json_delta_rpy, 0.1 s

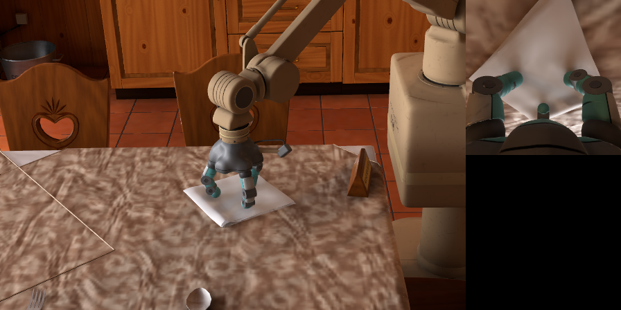R 547 485 791, 0 0 -100, 55 83 0, 69, tips 0 -45 120, 39 22 119, -40 23 119. Camera 424 1849 1603, 8 -88 -47, -100 -7 -5

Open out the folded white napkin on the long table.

{"arm": {"position": {"x": -9.2, "y": 8.9, "z": 0.0}, "rotation": {"roll": 0.0, "pitch": 0.0, "yaw": -3.9}, "grip": 0.54}}
